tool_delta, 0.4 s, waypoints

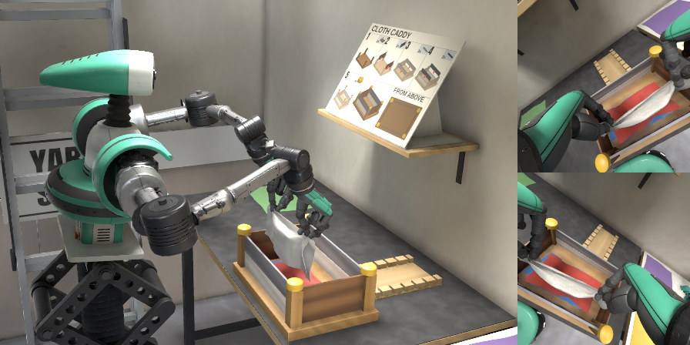R 120 633 1348, -24 97 3, 89 21 40, 0, tips 12 54 117, 22 41 122, 5 62 122, -10 43 56, -22 42 51. L 57 632 1500, -15 97 -18, -91 -20 -36, 0, tips 12 -40 125, 25 -46 124, 7 -56 124, -10 -44 55, -22 -42 50. Base. Camera 1660, 1 34 94, 100 -2 0

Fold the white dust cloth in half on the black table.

R499498506501499500500t507517489i495488493m500491496r499500500l500500500 L499502507t505478491i496508496m499507497r500500500l501500500 B500500500
